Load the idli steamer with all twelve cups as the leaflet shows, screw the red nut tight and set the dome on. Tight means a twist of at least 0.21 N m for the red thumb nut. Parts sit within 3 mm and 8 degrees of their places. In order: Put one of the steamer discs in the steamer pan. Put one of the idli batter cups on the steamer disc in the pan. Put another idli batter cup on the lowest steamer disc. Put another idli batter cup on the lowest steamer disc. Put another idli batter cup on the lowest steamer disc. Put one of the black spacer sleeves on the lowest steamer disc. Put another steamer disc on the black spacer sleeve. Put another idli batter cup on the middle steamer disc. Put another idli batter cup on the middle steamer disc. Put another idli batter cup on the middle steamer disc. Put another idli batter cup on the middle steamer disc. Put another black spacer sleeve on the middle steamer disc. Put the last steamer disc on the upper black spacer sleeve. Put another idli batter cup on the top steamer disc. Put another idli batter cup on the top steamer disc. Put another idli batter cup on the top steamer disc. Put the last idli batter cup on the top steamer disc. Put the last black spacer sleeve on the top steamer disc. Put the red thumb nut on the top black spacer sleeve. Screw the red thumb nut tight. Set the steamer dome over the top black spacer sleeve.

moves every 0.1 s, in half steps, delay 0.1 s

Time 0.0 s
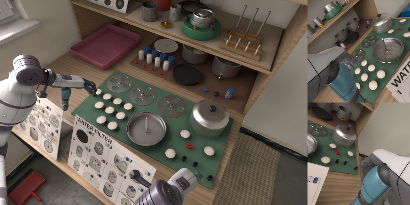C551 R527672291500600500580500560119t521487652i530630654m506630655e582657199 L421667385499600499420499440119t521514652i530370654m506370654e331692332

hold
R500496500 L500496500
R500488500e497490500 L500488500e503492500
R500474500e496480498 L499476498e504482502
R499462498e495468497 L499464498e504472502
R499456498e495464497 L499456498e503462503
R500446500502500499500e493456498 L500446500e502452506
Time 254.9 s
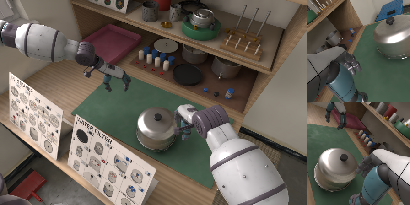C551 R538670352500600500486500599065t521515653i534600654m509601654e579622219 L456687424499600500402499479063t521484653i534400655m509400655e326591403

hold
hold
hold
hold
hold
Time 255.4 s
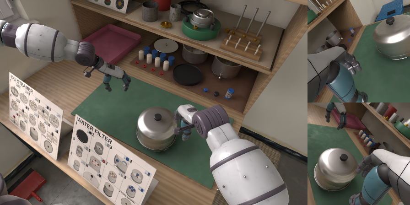C551 R538670352499600500486500599065t521515653i534600654m509601654e579622218 L456687424499600500402499479063t521484653i534400655m509400655e326591403

hold
hold
hold
hold
hold
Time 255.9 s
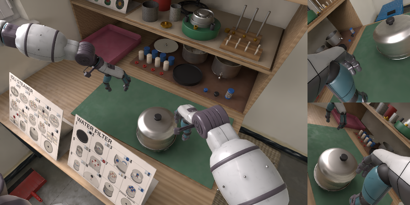C551 R538670352499600500486500599065t521515653i534600654m509601654e579622218 L456687424499600500402499479063t521484653i534400655m509400655e326591403

done
